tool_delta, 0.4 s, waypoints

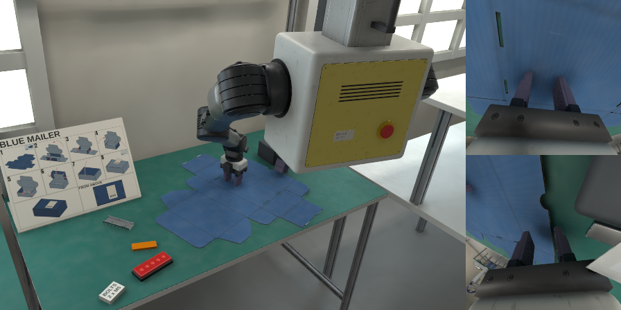R 261 897 1506, -26 90 -34, 55 43 71, 38. L 62 917 1434, 2 100 3, 79 0 -61, 39. Base. Camera 1733, 3 49 87, 100 -7 0

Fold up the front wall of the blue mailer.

R499507505509500500500 L499501509500502501501
